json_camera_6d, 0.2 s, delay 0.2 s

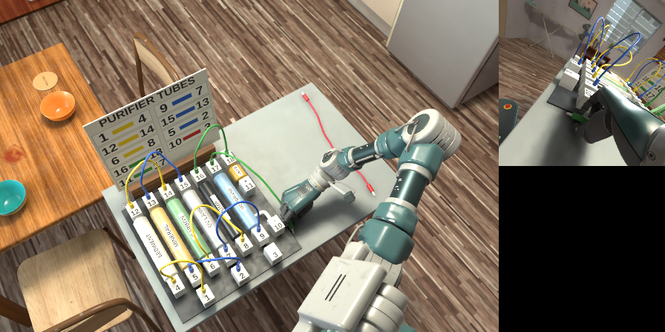R 129 167 1373, -18 71 68, -86 22 -46, 9, tips 14 30 124, 15 64 125, 6 43 74, -10 40 66, -22 39 60. Base. Camera 2092, -1 -50 -87
{"arm": {"position": [0.129, 0.167, 1.373], "rotation": [0.480, 0.667, -0.570, -0.858, 0.220, -0.465], "gripper": 0.009, "thumb": [0.014, 0.030, 0.124], "index": [0.015, 0.064, 0.125], "middle": [0.006, 0.043, 0.074], "ring": [-0.010, 0.040, 0.066], "little": [-0.022, 0.039, 0.060]}, "base": [0.000, 0.000, 0.000]}

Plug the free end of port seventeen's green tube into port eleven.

{"arm": {"position": [0.133, 0.166, 1.376], "rotation": [0.371, 0.665, -0.648, -0.926, 0.219, -0.307], "gripper": 0.011, "thumb": [0.015, 0.027, 0.125], "index": [0.015, 0.065, 0.125], "middle": [0.006, 0.043, 0.074], "ring": [-0.010, 0.040, 0.066], "little": [-0.021, 0.039, 0.060]}, "base": [0.000, 0.000, 0.000]}
